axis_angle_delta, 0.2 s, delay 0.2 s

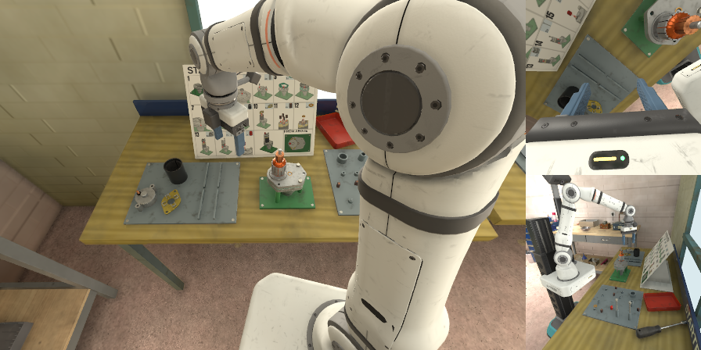R 393 349 192, 0 0 -100, -52 -85 0, 73. Camera -3 167 605, 60 14 -79, 23 -97 0

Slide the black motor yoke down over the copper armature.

position: -0.5 9.1 -3.5; rotation: 0.05 0.03 1.00 5.7
